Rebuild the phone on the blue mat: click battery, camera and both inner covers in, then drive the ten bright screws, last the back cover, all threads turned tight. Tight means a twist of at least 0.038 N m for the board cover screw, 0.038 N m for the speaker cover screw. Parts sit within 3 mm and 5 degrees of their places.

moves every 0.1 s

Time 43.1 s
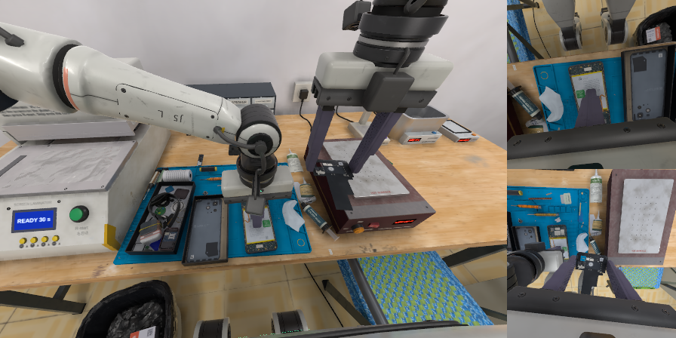C546 R537560305500600500600500495070e604489271 L503605300501600497401501489000e432512291 E495546

hold
L501503499
hold
L501503500
L500503501
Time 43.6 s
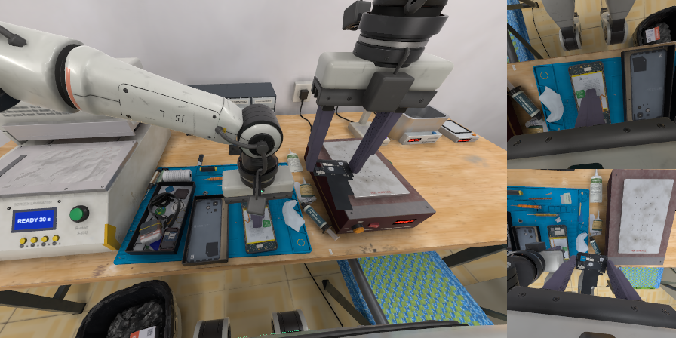C546 R537560305500600500600500495070e604489271 L503605300501600497401500489000e433512291 E495546

hold
hold
L500503500
L499507499
L499512498
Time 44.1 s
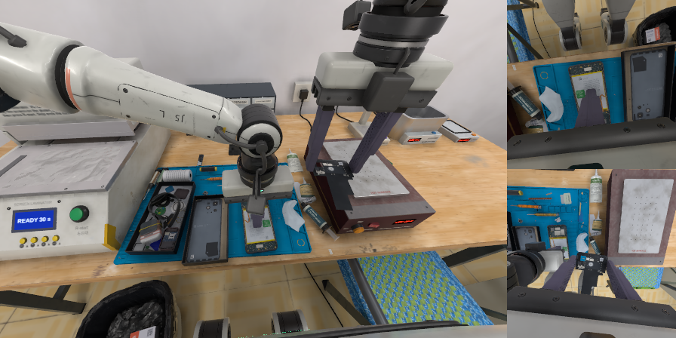C546 R537560305500600500600500495070e604489271 L503605300501600497401501489000e433512291 E495546

L498515497
L498519497
L498520497
L498521497
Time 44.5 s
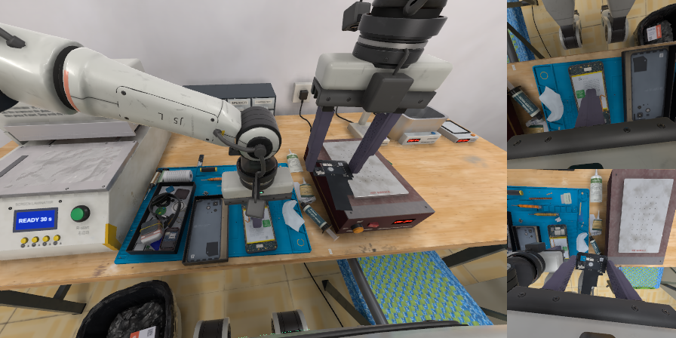C546 R537560306500600501600500495070e604489272 L503606301501600499401501489000e433512291 E495546

L498521497497500502500
L498521496497500504500
L497521497498500501500
L497521497499500498500
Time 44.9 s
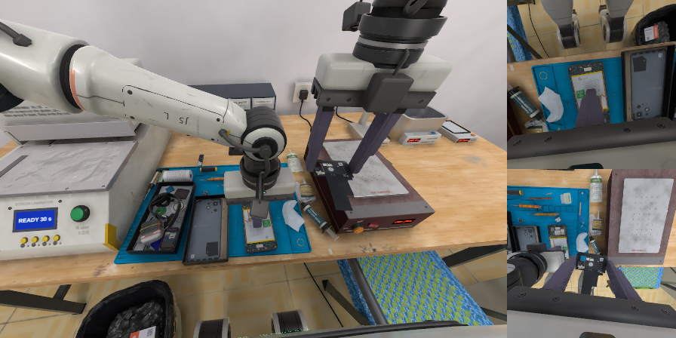C546 R537560305500600500600500495070e604489272 L503606301500600500401500489000e434511291 E495546

L497521497498500497500
L498521497496500497500
L498521497495500499500
L498522497495500502500
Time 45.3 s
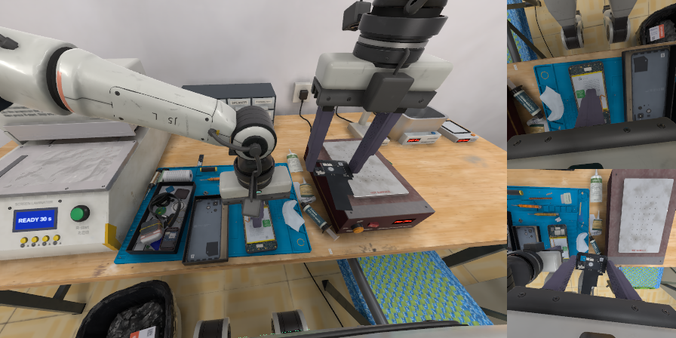C546 R537560305500600500600500495070e604489272 L503605301504600499401503489000e431512291 E495546

L497523496497500503500
hold
L497524496498500500500
hold
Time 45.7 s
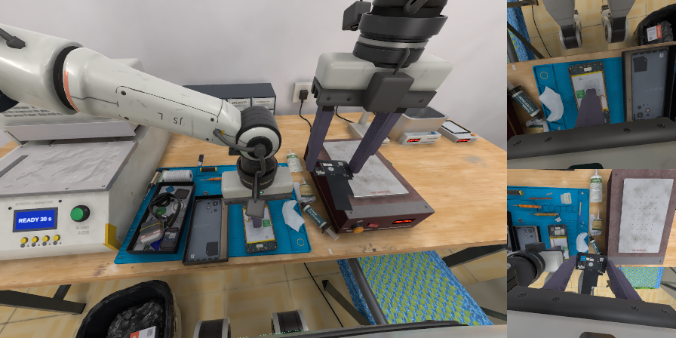C546 R537560306500600501600500495070e604489272 L503606301502600500401502489000e432512291 E495546

hold
hold
hold
hold
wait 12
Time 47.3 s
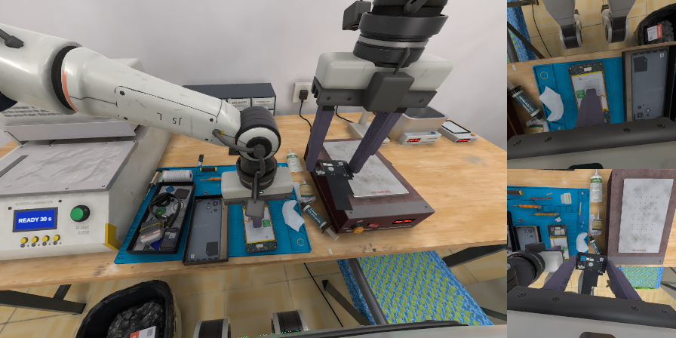C546 R537560306500600501600500495070e604489272 L503606301502600500401502489000e432512291 E495546

hold
hold
hold
hold
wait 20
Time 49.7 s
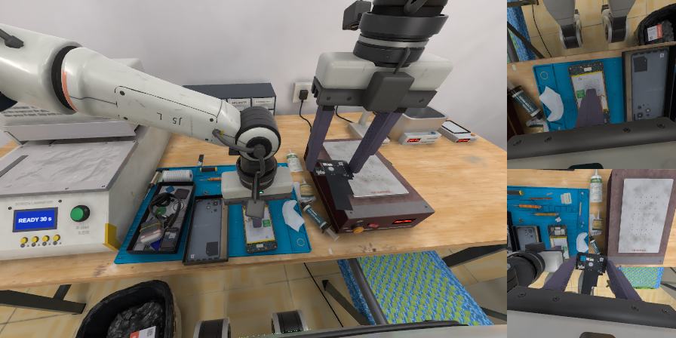C546 R537560306500600501600500495070e604489272 L503606301502600500401502489000e432512291 E495546

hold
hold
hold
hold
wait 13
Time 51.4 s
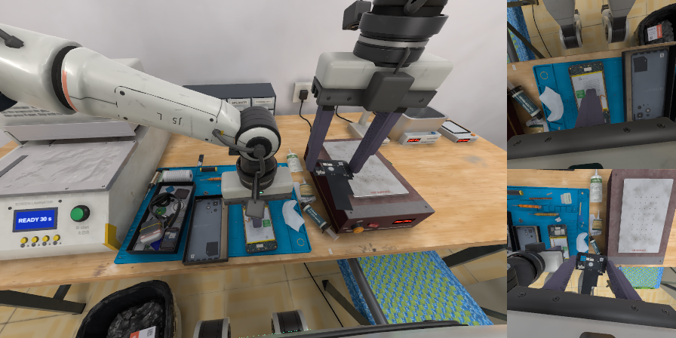C546 R537560306500600501600500495070e604489272 L503606301502600500401502489000e432512291 E495546

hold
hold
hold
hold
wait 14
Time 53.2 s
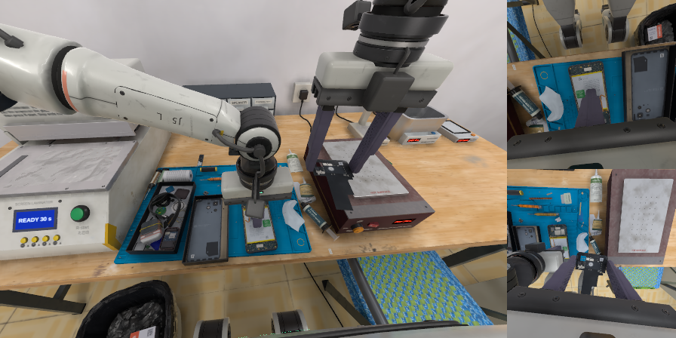C546 R537560306500600501600500495070e604489272 L503606301502600500401502488000e432512291 E495546

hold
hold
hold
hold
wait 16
